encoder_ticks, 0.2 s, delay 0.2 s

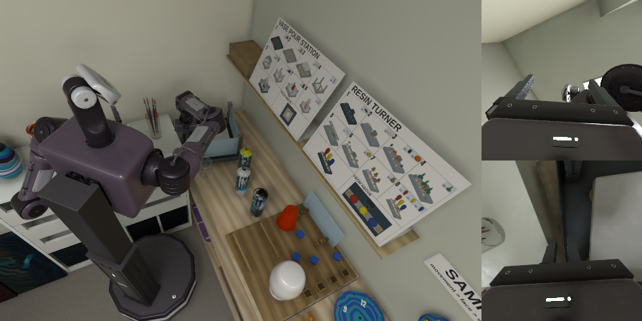R joints 88 4 -112 61 -61 13 -62, 557 26 73, 0 17 -99, 55 -83 -14, 19. L joints -43 13 -13 135 8 90 99, 230 186 428, 0 0 100, -95 32 0, 110. Torso joints 825. Base. Camera -342 -529 1174, 61 15 -78, 34 -94 9
3052,2092,773,2745,1359,2202,1343,19,1555,2194,1899,3588,2141,3069,3171,110,825,0,0,2048

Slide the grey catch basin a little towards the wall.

3020,2080,757,2718,1389,2188,1327,19,1555,2194,1899,3588,2141,3069,3171,110,825,0,0,2048
